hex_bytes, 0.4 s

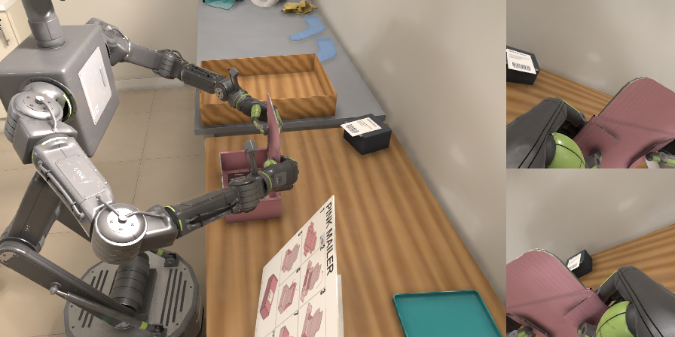R 50 690 900, -7 34 94, 100 3 7, 3, tips 14 30 124, 21 48 124, 5 49 123, -12 51 121, -28 56 108. L 27 692 1039, 13 34 -93, -99 -2 -14, 4, tips 16 -36 121, 20 -54 123, 4 -56 123, -12 -65 121, -28 -59 110. Base. Camera 1639, -2 62 78, 100 3 0

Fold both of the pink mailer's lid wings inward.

7FE7FF7FC800800800FF38008008008008008008008008008008008008008008008087F580D82480886BFFF7F97C97F47F58707D68058577E880082280080980C7F5800800800
